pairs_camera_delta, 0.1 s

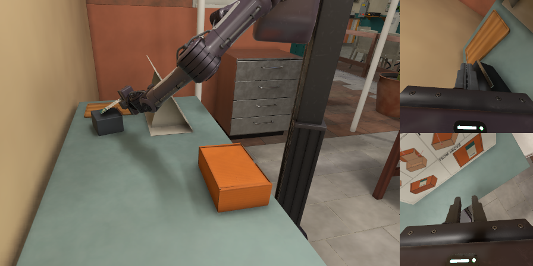R 17 -289 1317, -37 79 49, 24 -43 87, 20. L -331 -145 1142, -57 -14 81, 41 81 43, 0. Base. Camera 1314, 4 -89 -45

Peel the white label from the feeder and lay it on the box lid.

R: position x=+0 y=+0 z=+0 | L: position x=-3 y=-19 z=-12 rotation rx=+0.1 ry=+0.0 rz=+0.0 grip=+1 | base forward=+0 left=+0 turn_left=+0.0
